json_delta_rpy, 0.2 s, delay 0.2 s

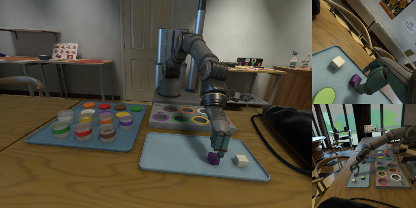R 666 124 47, 0 0 -100, 100 0 0, 21, tips 13 16 104, 13 63 105, 5 37 62. Base. Camera 1010 -21 299, -93 -6 -36, -8 100 4

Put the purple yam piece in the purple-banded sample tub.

{"arm": {"position": {"x": 0.2, "y": -0.3, "z": -5.0}}}
